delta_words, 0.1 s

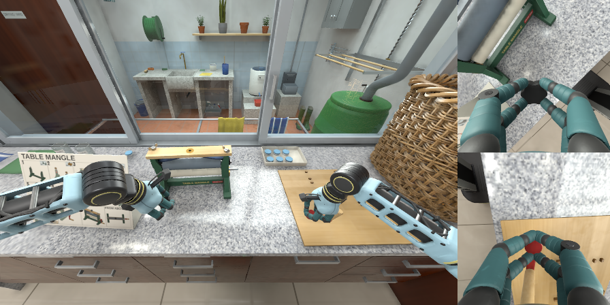R 305 530 282, -5 99 9, 1 -9 100, 0, tips 20 -1 129, 19 6 130, -19 5 129, -19 -6 130. L -209 441 272, 15 91 38, 66 19 -73, 16, tips 19 16 130, 19 -16 130, -19 -17 131, -19 18 131. Base. Camera 633, 0 65 76, 100 0 0

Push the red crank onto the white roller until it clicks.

R left 54 up 46 near 4 tipaway 8 ccw 1 tipleft 4t499513493i500478487m500480489r500521488 L right 0 close 15t498471485i504543465m504547462r504453461 B500500500
